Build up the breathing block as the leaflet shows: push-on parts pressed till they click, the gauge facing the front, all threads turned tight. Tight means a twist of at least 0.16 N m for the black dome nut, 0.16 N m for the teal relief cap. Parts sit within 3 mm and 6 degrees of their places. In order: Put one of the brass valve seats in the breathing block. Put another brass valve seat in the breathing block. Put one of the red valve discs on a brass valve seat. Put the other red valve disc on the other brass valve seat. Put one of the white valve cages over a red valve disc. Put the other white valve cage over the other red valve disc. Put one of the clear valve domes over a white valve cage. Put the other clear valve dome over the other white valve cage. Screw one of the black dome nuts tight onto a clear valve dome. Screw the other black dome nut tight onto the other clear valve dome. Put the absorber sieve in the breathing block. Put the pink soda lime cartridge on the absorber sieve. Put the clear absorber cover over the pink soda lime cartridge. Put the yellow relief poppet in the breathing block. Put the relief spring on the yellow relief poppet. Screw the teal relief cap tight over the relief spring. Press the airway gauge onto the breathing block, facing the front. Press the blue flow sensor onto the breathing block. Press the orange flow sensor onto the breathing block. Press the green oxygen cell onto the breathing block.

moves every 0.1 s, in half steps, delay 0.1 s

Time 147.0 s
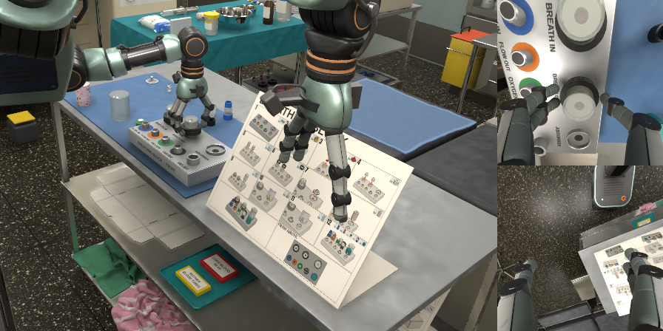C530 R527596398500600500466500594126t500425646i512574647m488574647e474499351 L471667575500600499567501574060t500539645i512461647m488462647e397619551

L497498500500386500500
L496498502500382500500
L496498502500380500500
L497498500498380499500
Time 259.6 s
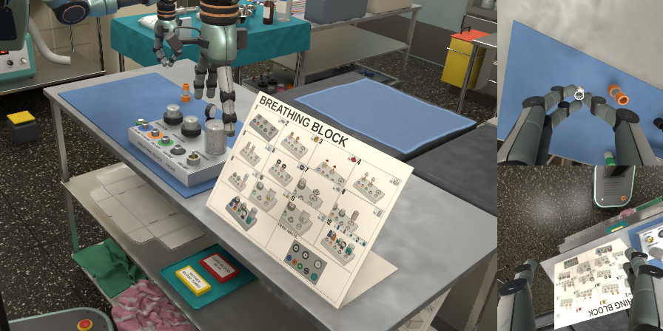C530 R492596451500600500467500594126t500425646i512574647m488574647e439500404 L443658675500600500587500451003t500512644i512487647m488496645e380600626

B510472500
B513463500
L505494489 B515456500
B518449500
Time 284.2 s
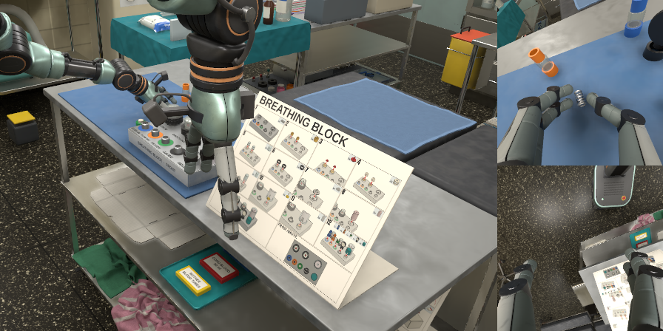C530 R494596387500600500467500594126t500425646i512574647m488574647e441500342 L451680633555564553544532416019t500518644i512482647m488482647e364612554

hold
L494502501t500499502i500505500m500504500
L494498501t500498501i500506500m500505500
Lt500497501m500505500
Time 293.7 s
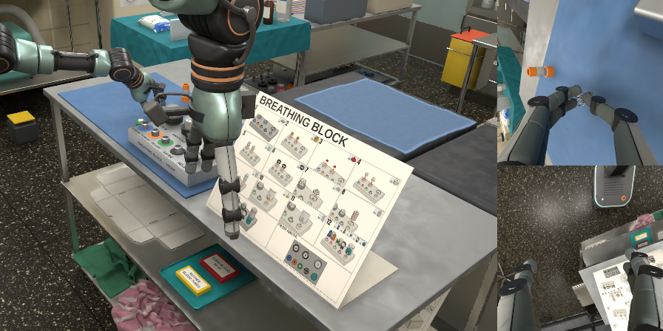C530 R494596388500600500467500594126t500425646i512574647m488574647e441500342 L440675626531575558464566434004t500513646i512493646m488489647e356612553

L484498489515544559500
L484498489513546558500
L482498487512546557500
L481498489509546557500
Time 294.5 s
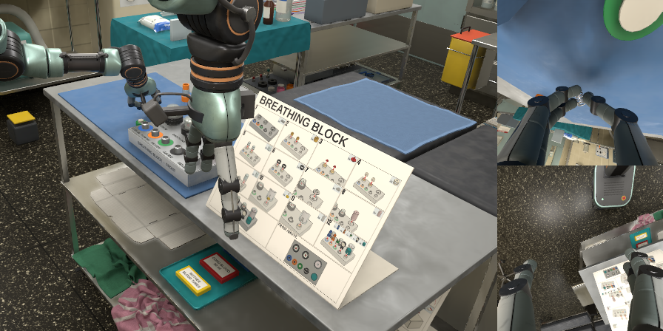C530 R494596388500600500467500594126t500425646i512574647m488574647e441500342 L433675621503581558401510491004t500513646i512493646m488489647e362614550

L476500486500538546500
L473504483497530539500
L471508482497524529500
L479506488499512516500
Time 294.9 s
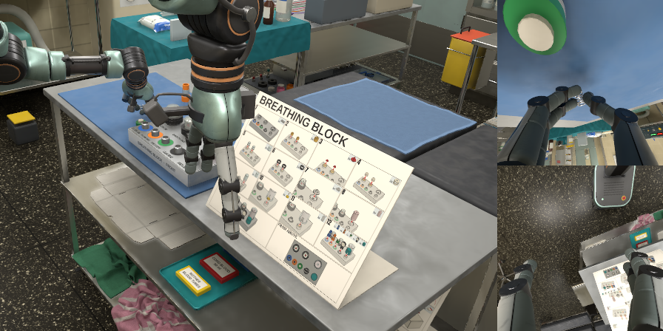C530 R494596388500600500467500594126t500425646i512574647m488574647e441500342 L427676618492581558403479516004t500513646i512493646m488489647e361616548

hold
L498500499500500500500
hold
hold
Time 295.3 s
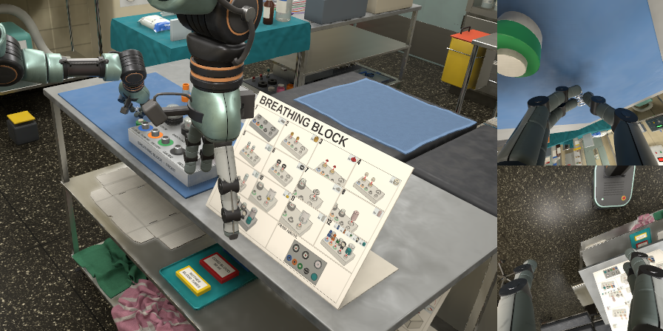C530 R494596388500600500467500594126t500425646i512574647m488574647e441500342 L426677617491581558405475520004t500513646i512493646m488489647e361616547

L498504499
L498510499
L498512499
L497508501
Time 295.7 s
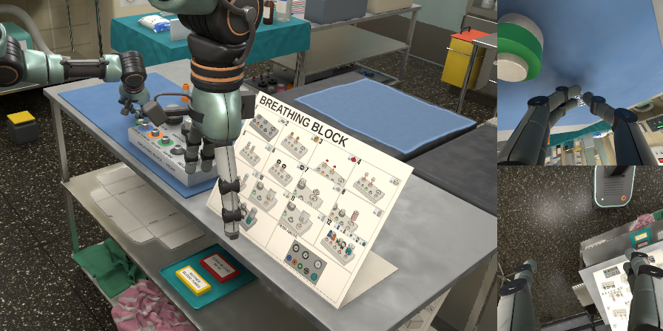C530 R494596388500600500467500594126t500425646i512574647m488574647e441500342 L426679617491581558405475520004t500513646i512493646m488489647e362616547

L497504501
L497502501
hold
L498500499
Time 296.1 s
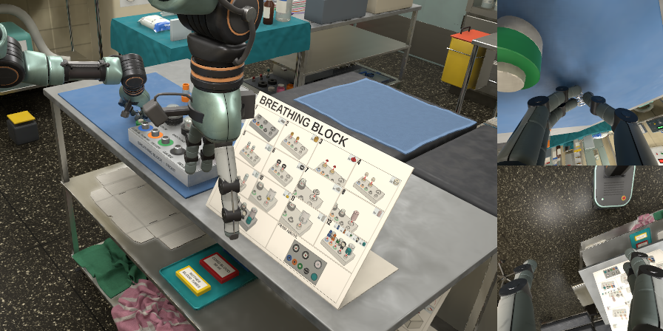C530 R494596388500600500467500594126t500425646i512574647m488574647e441500342 L426680617491581558405475520004t500513646i512494646m488489647e362616546

hold
hold
Lt500498499m500503499
Lt500501500m500501500
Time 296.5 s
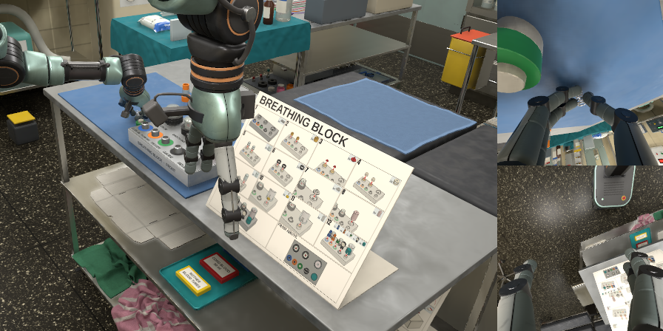C530 R494596388500600500467500594126t500425646i512574647m488574647e441500342 L426680617491581558405475520004t500513646i512494646m488489647e362616546

Lt500502500i500498500m500498500
Lt500503500i500496500m500497500
Lt500504500i500495501m500496500
Lt500507500i500488501m500493500
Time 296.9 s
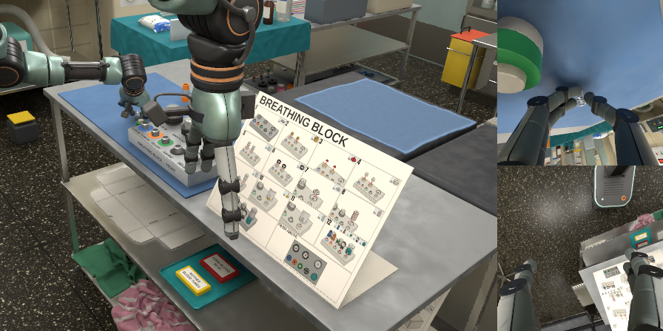C530 R494596388500600500467500594126t500425646i512574647m488574647e441500342 L426680617491581558405475520007t500515646i512494645m488487648e362616546

Lt500509499i500480501m500490499
Li500478501
Li500479502
Li500481503
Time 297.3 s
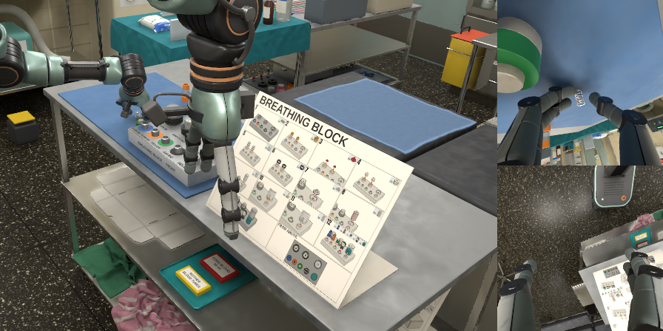C530 R494596388500600500467500594126t500425646i512574647m488574647e441500342 L425679617491581558405475520027t500524645i512483643m488478647e362616546

L500500500i500482503
Li500483504
L502496501i500483504
L503490499
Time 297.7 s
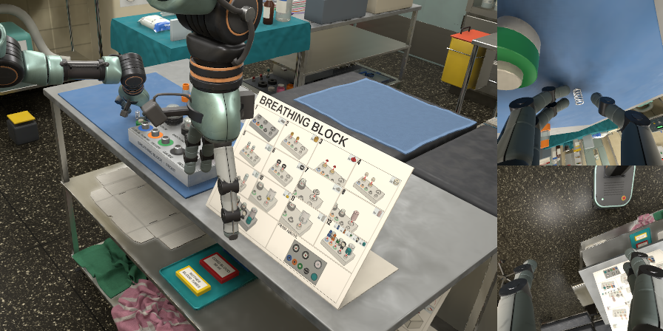C530 R494596387500600500467500594126t500425646i512574647m488574647e441499342 L425679617491581558405475520031t500525645i512477644m488476647e362616547

L501484498i500486504
L498480499i500491503
L497478505494500498500i500502501
L498476513482500497500i500511499
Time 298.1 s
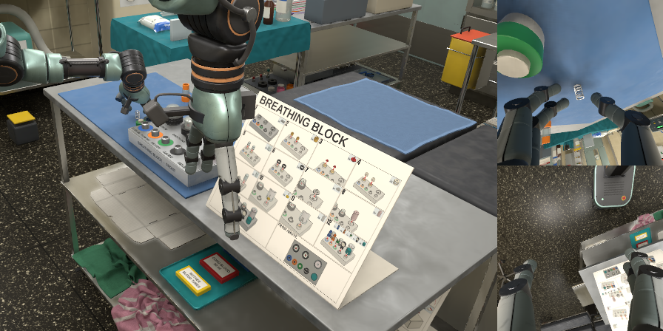C530 R494596388500600500467500594126t500425646i512574647m488574647e441500342 L426676617491581558405475520039t500525645i512462649m488476647e360615549

L499480519469500496500i500513498
L499488519456500494500
L499496516450500492500i500505499
L498498513450500492500
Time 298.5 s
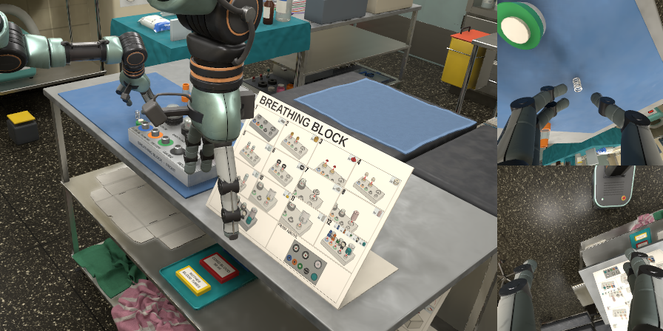C530 R494596388500600500467500594126t500425646i512574647m488574647e441500342 L426673620494593535404484525032t500525645i512475647m488476647e362607559

L499500512454500492500
L499502512459500493500
L498504506470500494500
hold
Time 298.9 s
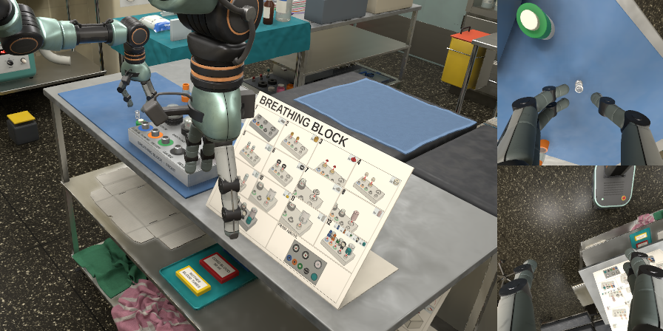C530 R494596388500600500467500594126t500425646i512574647m488574647e441500342 L426674622499600504404498528032t500525645i512476647m488476647e371600566

hold
L498498499500500500500
hold
hold
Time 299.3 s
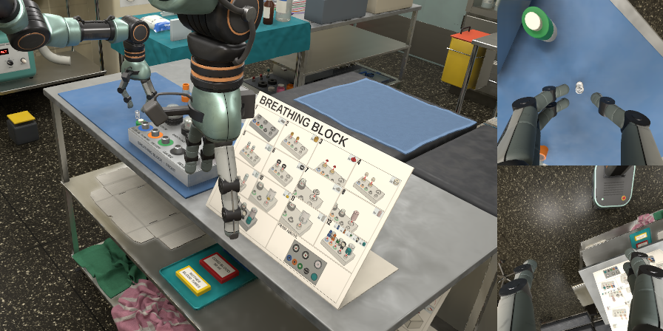C530 R494596388500600500467500594126t500425646i512574647m488574647e441500342 L426674622500600501404500528032t500525645i512476647m488476647e372600566

hold
hold
L499508497t500496500i500505500m500505500
L501516496i500506500
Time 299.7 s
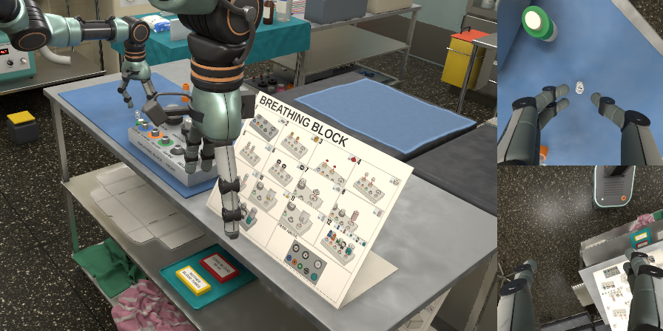C530 R494596388500600500467500594126t500425646i512574647m488574647e441500342 L426675622500600501404500528030t500524645i512477647m488477647e372600566

L499518497498500499500t500496500i500506500m500505500
L498512499t500496500i500506500m500505500
L498506499t500496500i500506500m500505500
Lt500496500i500506500m500505500
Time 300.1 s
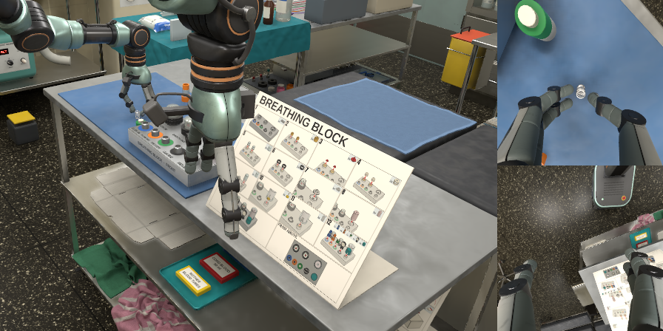C530 R494596388500600500467500594126t500425646i512574647m488574647e441500342 L426678622500600500404500528018t500519645i512484647m488483647e374601565

Lt500496500i500506500m500505500
Lt500496501i500506500m500505500
Lt500496501i500506500m500506500
Lt500499500i500502500m500506500
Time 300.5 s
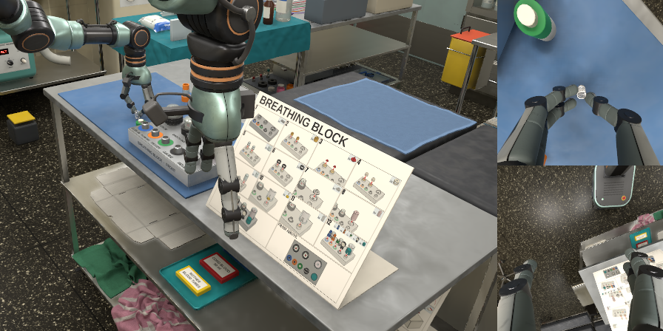C530 R494596388500600500467500594126t500425646i512574647m488574647e441500342 L426678622500600500404500528009t500515646i512490648m488489647e374601565

Lt500500499i500501499m500506500
Lt500497499i500504499m500501500
Lt500493498i500506498m500502499
Lt500490497i500508497m500503498
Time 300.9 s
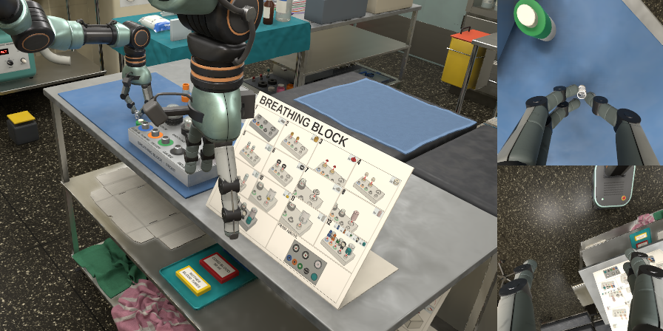C530 R494596388500600500467500594126t500425646i512574647m488574647e441500342 L426678622500600500404500528006t500514646i512490648m488493647e374601565

L498496499i500508497m500503498
L498476499t500493497i500509496
L498452499
L498430499t500494498
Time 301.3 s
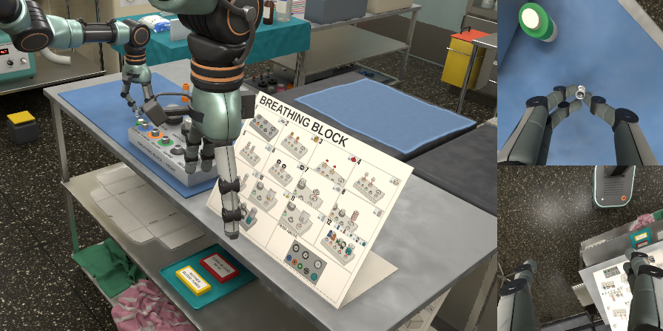C530 R494596388500600500467500594126t500425646i512574647m488574647e441500342 L426674622500600500404500528002t500512645i512489648m488496645e371600566

L497422498
L496428499
L498442499
L498468499
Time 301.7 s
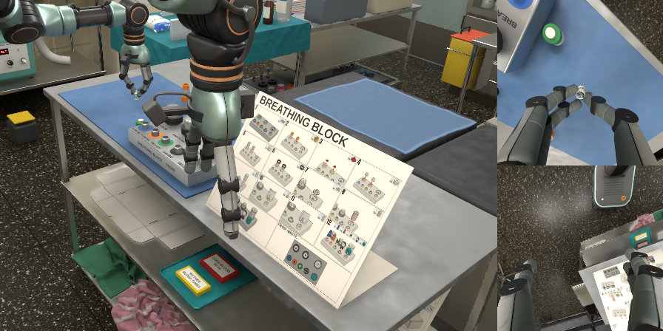C530 R494596388500600500467500594126t500425646i512574647m488574647e441500342 L426659622500600500404500528003t500512646i512489648m488496645e366596570

hold
L498498499
hold
hold
B506496500
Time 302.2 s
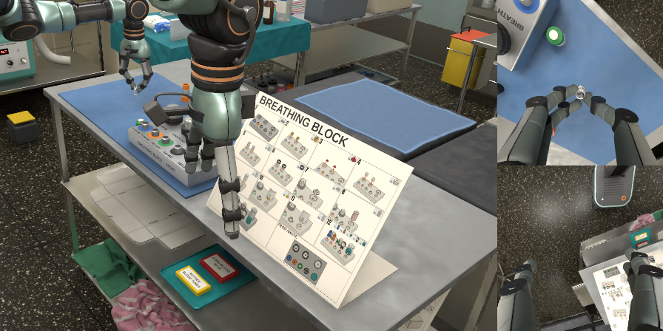C530 R494596388500600500467500594126t500425646i512574647m488574647e441500342 L426658622500600500404500528003t500512646i512489648m488496645e366596570

B516490500
B527483501
L511498495 B537477501
B545471501
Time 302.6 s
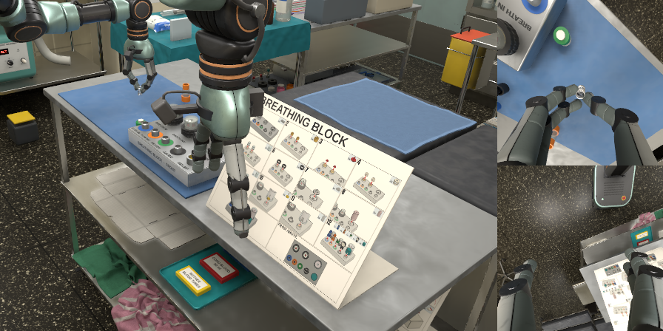C530 R501595386500600500467501594126t500425646i512574647m488574647e453500340 L433658620501600500404501528003t500512646i512489648m488496645e377596567

B552467501
B553466501
B555465501
B552467501
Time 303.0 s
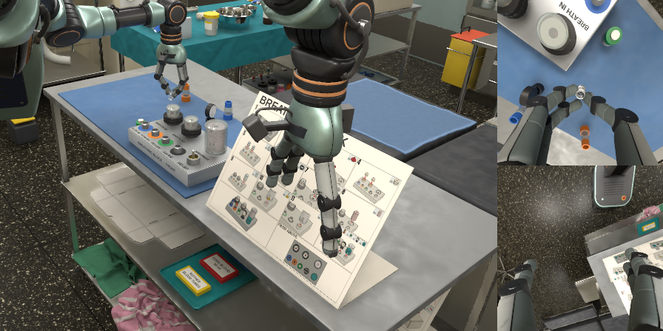C530 R529596380500600500466500594126t500425646i512574647m488574647e479499334 L460658614500600500404500527003t500512646i512489648m488496645e403596561

B548469501
B541474501
B533479501
B524485501
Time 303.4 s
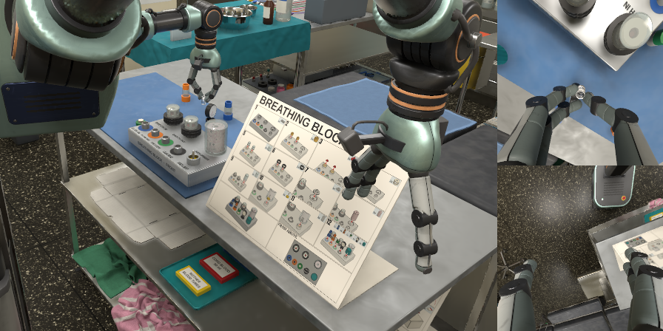C530 R552597375499600500466500594126t500425646i512574647m488574647e500500328 L482658609500600500404500527003t500512646i512489648m488496645e423596556

B512492500
hold
hold
hold
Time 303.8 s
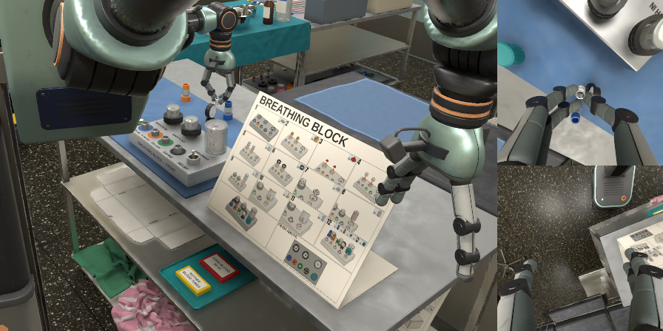C530 R557596374499600500466500594126t500425646i512574647m488574647e503500327 L488658608500600500404500527003t500512646i512489648m488496645e426596556

hold
hold
hold
hold
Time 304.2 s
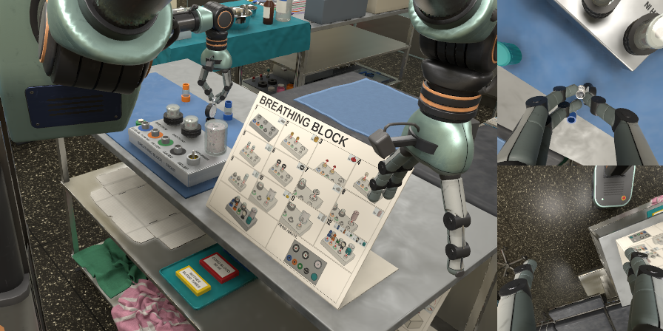C530 R556596375500600500466500594126t500425646i512574647m488574647e504499329 L487658608500600500404500527003t500512646i512489648m488496645e427596556

hold
hold
hold
L498470496
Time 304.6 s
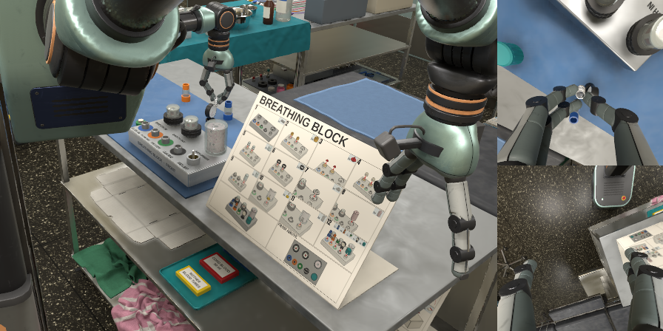C530 R556596374500600500466500594126t500425646i512574647m488574647e504500328 L487658608500600500404500527003t500512646i512489648m488496645e427596556

L500442490
L495432465
L487440435
L480456410
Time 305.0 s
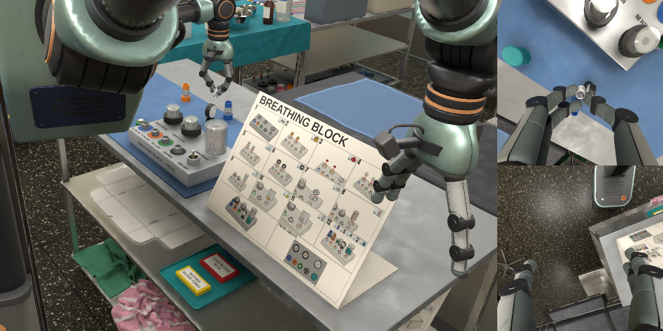C530 R557596375500600500466500594126t500425646i512574647m488574647e504500328 L487648603500600500404500527003t500512646i512489648m488496645e418591559

L478474399
L482488394
L483496395
L483500395
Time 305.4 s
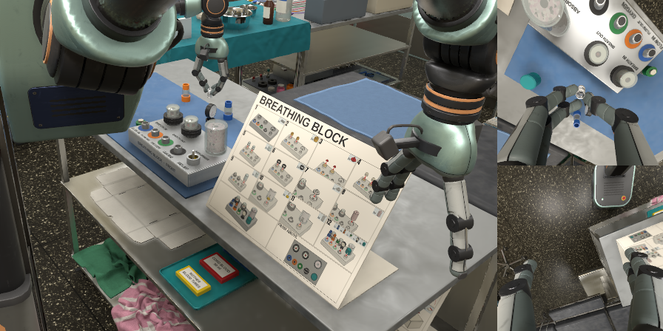C530 R556596374500600500466500594126t500425646i512574647m488574647e504500328 L483643582500600501404500527003t500512646i512489648m488496645e405585560

L483500395
L482498394t500495498i500511496
L481498396
L481504399
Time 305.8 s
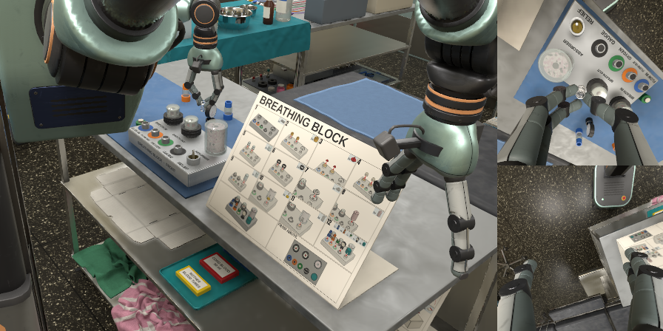C530 R556596374500600500466500594126t500425646i512574647m488574647e504500328 L479643560500600501404500527003t500512646i512489648m488496645e399583559

L481514401
L484534418
L487552435
L493552465499502502500
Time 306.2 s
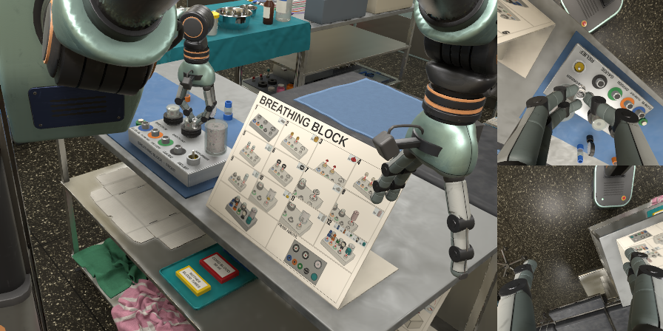C530 R556596374500600500466500594126t500425646i512574647m488574647e504499328 L476648541500600500404500527003t500513646i512490648m488496645e397602544

L496544488500502500500
L497526500
hold
hold
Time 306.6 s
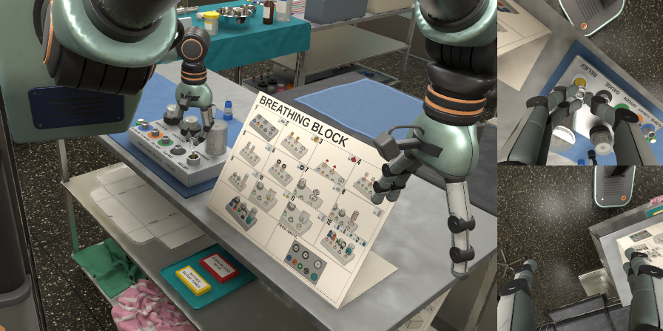C530 R556596374500600500466500594126t500425646i512574647m488574647e504499328 L476656538500600500404500528003t500513646i512490648m488496645e397607537

hold
L498498499
hold
L498500499498500496500
L500502500494500488500
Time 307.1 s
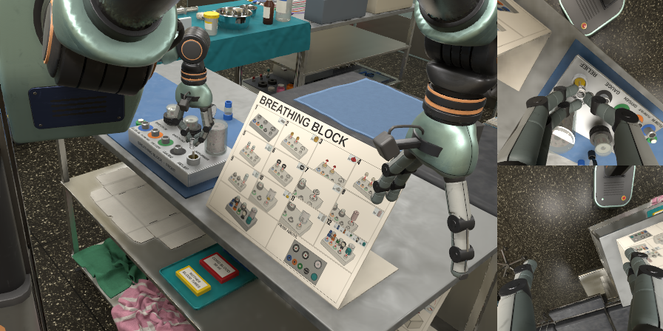C530 R556596374500600500466500594126t500425646i512574647m488574647e504500328 L476656538501600500404501528003t500513646i512490648m488496645e396606538

L498506499494500488500
L498508499495500494500
L498514499
L500520500
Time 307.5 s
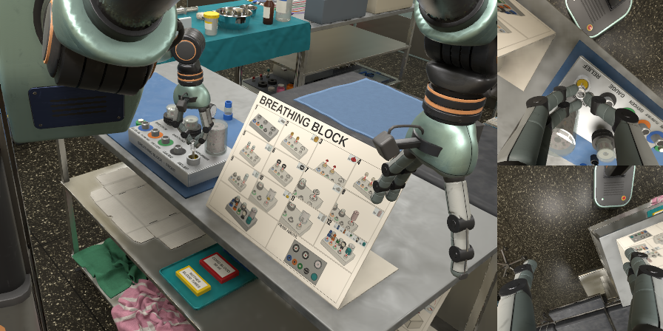C530 R556596374500600500466500594126t500425646i512574647m488574647e504500328 L476658538506600496404507528003t500513646i512490648m488496645e393602541

L498524499
L498524499
L496520499
L497512500
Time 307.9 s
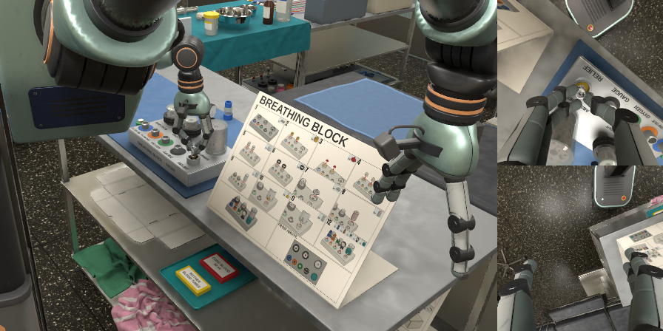C530 R557596374500600500466500594126t500425646i512574647m488574647e504499328 L476663538506600496404507528003t500513646i512490648m488496645e393606537

hold
L498500499
hold
hold
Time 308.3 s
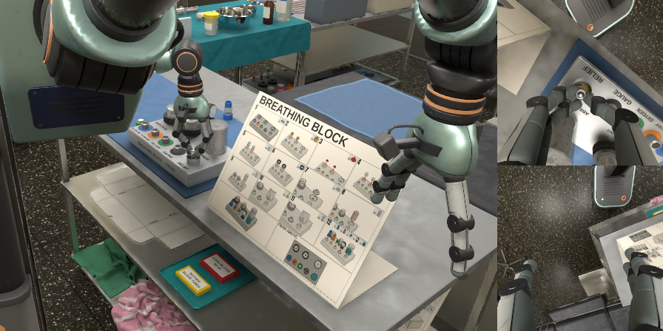C530 R556596374500600500466500594126t500425646i512574647m488574647e504499328 L476664538507600496404507528003t500513646i512490648m488496645e393607536

hold
Lt500497499i500506498
Lt500499500i500501500
Lt500502500i500499500m500498500
Lt500503500i500497500m500497500
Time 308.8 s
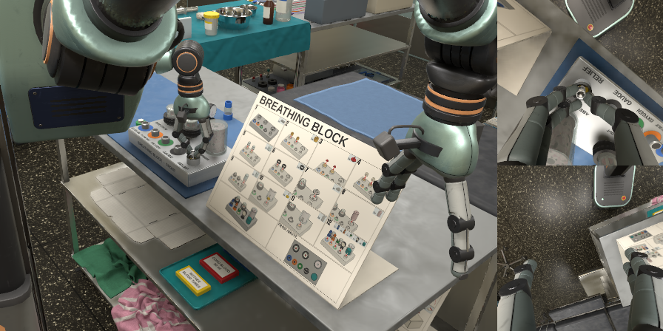C530 R556596374500600500466500594126t500425646i512574647m488574647e504499328 L476664538506600496404507528004t500513646i512489648m488496645e393607536

Lt500504499i500496499m500495500
Lt500507500i500491499m500489501
Lt500514500i500485499m500481502
Lt500521500i500479499m500474501
